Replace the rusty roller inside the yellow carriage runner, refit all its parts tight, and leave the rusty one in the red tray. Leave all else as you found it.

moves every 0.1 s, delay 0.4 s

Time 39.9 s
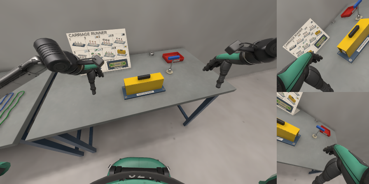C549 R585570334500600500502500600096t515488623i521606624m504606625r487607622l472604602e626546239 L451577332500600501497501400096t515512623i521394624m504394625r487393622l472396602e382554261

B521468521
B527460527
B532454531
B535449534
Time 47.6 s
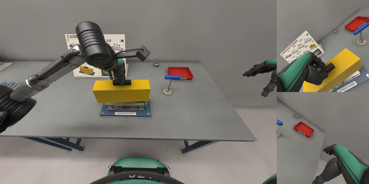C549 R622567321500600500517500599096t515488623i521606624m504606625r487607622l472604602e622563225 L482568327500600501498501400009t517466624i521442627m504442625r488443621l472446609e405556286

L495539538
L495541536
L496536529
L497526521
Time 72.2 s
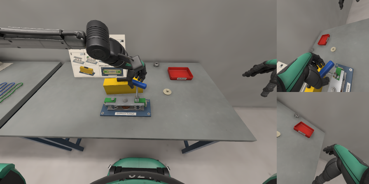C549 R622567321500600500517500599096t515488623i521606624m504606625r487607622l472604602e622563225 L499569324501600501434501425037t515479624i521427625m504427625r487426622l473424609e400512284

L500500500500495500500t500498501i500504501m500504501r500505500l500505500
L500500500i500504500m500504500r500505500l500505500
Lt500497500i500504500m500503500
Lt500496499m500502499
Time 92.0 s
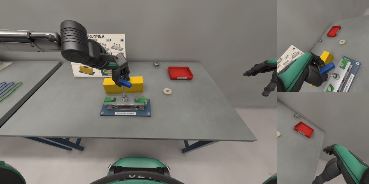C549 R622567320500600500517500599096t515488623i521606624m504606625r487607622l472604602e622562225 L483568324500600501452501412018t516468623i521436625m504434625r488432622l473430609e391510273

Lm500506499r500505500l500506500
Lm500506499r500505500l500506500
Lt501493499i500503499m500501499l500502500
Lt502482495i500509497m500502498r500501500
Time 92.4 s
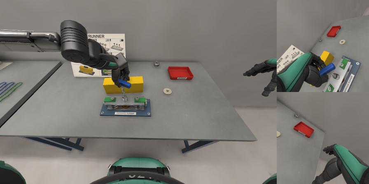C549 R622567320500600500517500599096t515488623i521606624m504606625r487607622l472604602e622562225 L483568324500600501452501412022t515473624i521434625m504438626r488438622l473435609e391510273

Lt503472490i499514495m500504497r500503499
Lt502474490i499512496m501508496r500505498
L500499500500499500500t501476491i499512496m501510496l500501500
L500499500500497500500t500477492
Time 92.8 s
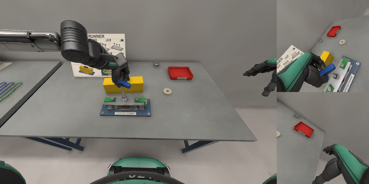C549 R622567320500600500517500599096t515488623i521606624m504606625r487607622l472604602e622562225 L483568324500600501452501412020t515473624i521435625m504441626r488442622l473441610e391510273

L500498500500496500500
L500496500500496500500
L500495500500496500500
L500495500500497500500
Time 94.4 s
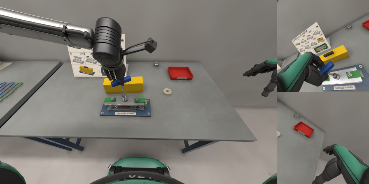C549 R622567320500600500517500599096t515488623i521606624m504606625r487607622l472604602e622562225 L482567324500600500541500409014t517468624i520438624m504441625r488443621l473441610e411499285

L500492500499495500500
L500495500
L500498500
Lt496477491
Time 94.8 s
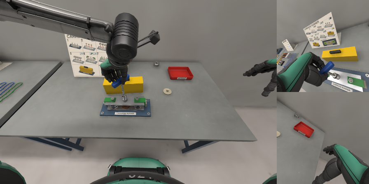C549 R622567320500600500517500599096t515488623i521606624m504606625r487607622l472604602e622562224 L482565324500600500562500422014t516468624i520438624m504441625r488443621l473441610e416497287

hold
hold
L492500500501512500500
L485500500501525500500
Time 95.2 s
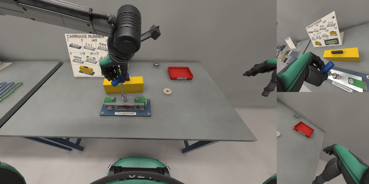C549 R622567320500600500517500599096t515488623i521606624m504606625r487607622l472604602e622562225 L482563324500600499565499424014t516468624i520438624m504441625r488443621l473441610e417497287

L480499499501530499500e456511476
L480499499501530499500e456513472
L481499499501530500500t495477491e456518470
L482499499501531500500e459521467
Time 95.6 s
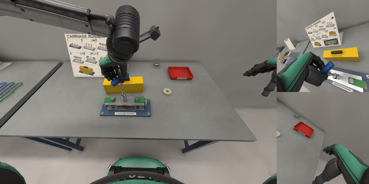C549 R622567320500600500517500599096t515488623i521606624m504606625r487607622l472604602e622562224 L480563324500600500555500417014t516468624i520438624m504441625r488443621l473441610e409498284

L482499500501530499500
L483499500501528499500
L489500500501518500500
L496500500
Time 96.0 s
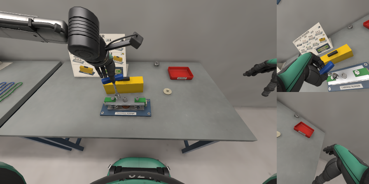C549 R622567320500600500517500599096t515488623i521606624m504606625r487607622l472604602e622562225 L472563324501600501513501401014t516468624i520438624m504441625r488443621l473441610e391505271

hold
hold
L500501500499499500500
L500503500498498500500
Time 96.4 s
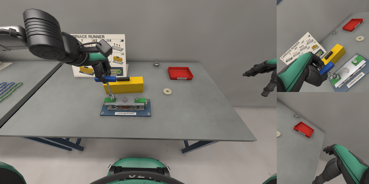C549 R622567321500600500517500599096t515488623i521606624m504606625r487607622l472604602e623563225 L466563324502600502480502402014t515469624i520438624m504441625r488443621l473441610e383513263

L500505500
L501505499
hold
L500500500
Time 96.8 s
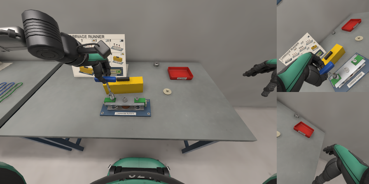C549 R622567321500600500517500599096t515488623i521606624m504606625r487607622l472604602e622562225 L466564324502600501481501402014t515469624i520438624m504441625r488443621l473441610e383513263

hold
hold
L499500500
hold
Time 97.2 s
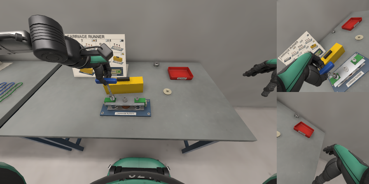C549 R622567321500600500517500599096t515488623i521606624m504606625r487607622l472604602e622562225 L466566324502600500482501402014t515469624i520438624m504441625r488443621l473441610e383513264

L499501500
L500502500
L500504499
L500505499
L500503500
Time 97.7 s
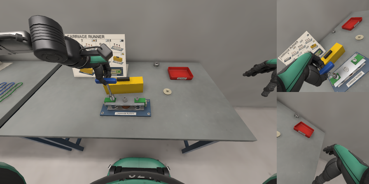C549 R622567321500600500517500599096t515488623i521606624m504606625r487607622l472604602e622562225 L466566324502600500482501402014t515469624i520438624m504441625r488443621l473441610e383513264

L500501500
Lt495477491i501512497
hold
L500499500500498500500
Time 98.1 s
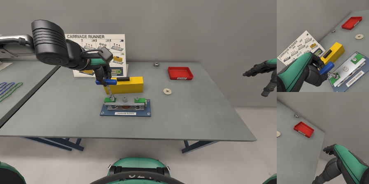C549 R622567321500600500517500599096t515488623i521606624m504606625r487607622l472604602e622562225 L466568324502600500482501402014t515469624i520438624m504441625r488443621l473441610e383514264

L500499500500487500500i499510496
L500499500500475500500e516485517
L500499500500469501500
L500499500500467501500i500508497r501507497l500502499
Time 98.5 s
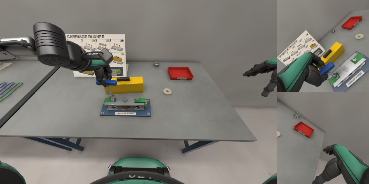C549 R622567321500600500517500599096t515488623i521606624m504606625r487607622l472604602e622562225 L466568324502600500482501402014t514469624i522439625m504441625r488442622l473441610e383514264

L499499500500467500500t502474490i500504499m500508497
L499499499499467500500t506471490i500500501m500506497e528485522
L499500498499466500500t508471490i500497501m500505498r501510496l499507498
L499500498500468501500t509470490i500498501l498507499
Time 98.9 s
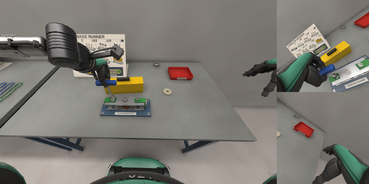C549 R622567321500600500517500599096t515488623i521606624m504606625r487607622l472604602e622562225 L466568324501600501518501402015t509472624i521443623m504441625r487439623l473438610e390508272

L500499499500479501500t507472490i500502499m500507497
Lt502477491i500510496m500510496l500501500
Lt500478492i499513496
Lr500505498
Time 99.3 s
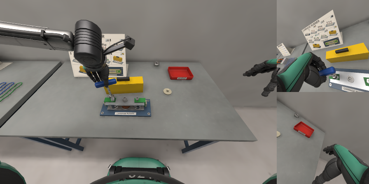C549 R622567320500600500517500599096t515488623i521606624m504606625r487607622l472604602e622562224 L466568324501600501556500417015t509472624i521443624m504441625r488439622l473438610e399504279

hold
hold
L500500500t500488496i500506498m501504498r500502499
Lt500499500i500499500m500499500r501500500
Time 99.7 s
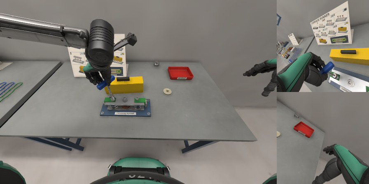C549 R622567320500600500517500599096t515488623i521606624m504606625r487607622l472604602e622562224 L466568324500600501570501429014t515469624i521438625m503440626r488442621l473442609e403503282

Lt500501500r500499500l500499500
Lt500501500i500498500m500498500r500498500l500498500
Lt500501500i500498500m500498500r500497500l500497500
Lt500502500i500497500m500497500r500497500l500496500
Lt500504500i500495500m500493500r500491500l500491500
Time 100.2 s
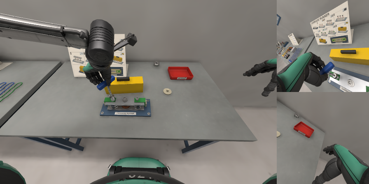C549 R622567320500600500517500599096t515488623i521606624m504606625r487607622l472604602e622562224 L466568324500600501570501429016t515470624i521438625m504440626r488442621l473442609e403503282

Ll500490500
Lt500502500i500498500
hold
L502500503500497500500t500502500i500498500m500497499r500497500l500496500
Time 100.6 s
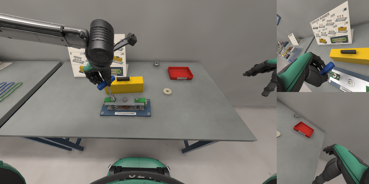C549 R622567320500600500517500599096t515488623i521606624m504606625r487607622l472604602e622562225 L466568324500600501570501429021t515472624i521435625m503437626r488439621l473439609e403503282

L505500508500493500500
L508500513500491500500
L509501514499490500500e520498512
L504501513499492500500t500504500i500497500m501497500r500496500l499497500e516497508
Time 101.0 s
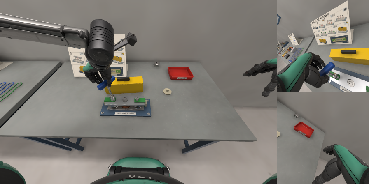C549 R622567320500600500517500599096t515488623i521606624m504606625r487607622l472604602e622562225 L466568325500600501571500429029t515475624i521432625m504431626r488432621l473430609e403503282

L494500512500496500500
L487499512501501500500t500506500i500494500m500495500r500494500l500495500
L483499512501505500500
L481499512500507500500t501505500i500495500m500495500r500495500l500495500
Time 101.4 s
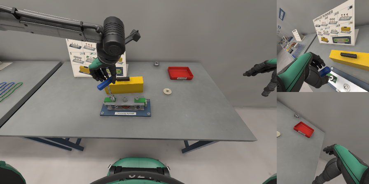C549 R622567320500600500517500599096t515488623i521606624m504606625r487607622l472604602e622562224 L469569330500600500580500440033t515477624i521429625m504428625r488429621l473426609e411502287

L478499511500508500500t501504500i500496500m500495500r500496500l500496500
L476500505500508500500t501505500i500495500m500495500r500495500l500495500
L475500497501508500500t500506500i500494500m500495500r500495500
L480499488501508500500t499505500m500496500r500495500l500496500
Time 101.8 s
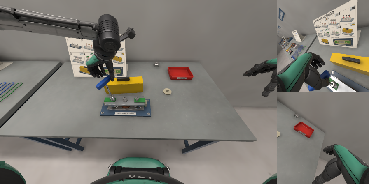C549 R622567320500600500517500599096t515488623i521606624m504606625r487607622l472604602e622562225 L462568336500600500577500436047t515485624i521423625m504423625r488423621l473421609e406503285

L487499480500508500500t499507499i500494500m500494500r500494500l500496501
L498500477500508500500l500494500e486502485
L509499477500508500500t498508499i500494500m500494500r500494500e495497492
L520499484500508501500t498507500l500496499e505494503
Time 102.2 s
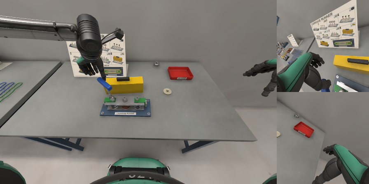C549 R622567320500600500517500599096t515488623i521606624m504606625r487607622l472604602e622562224 L453568335500600501569500427060t516492624i521417625m504417625r488417621l473416609e395506277

L527499495500508500500t499509500i500494500m500494500r500494500l500495498e515493512
L530500507499508500500e519493517
L528499517500508500500e522494518
L520500525500508500500
